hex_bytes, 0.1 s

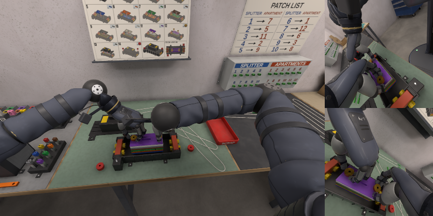R -14 418 345, -1 100 0, -4 0 100, 23, tips 15 28 125, 24 66 126, 7 65 126, -10 40 66, -21 39 59. L -116 418 338, 0 100 0, -99 0 14, 23, tips 15 -28 124, 24 -66 125, 6 -66 126, -10 -40 66, -22 -39 59. Base. Head -20 39. Camera 517, 0 63 78, 100 0 0

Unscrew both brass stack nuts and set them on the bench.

7FA8048057FD802866D0C8018117FD8008008008008118018008008008008008008058087FD80980A867CED8017EC8008008238018007E57F7800800800800800800800800800800800
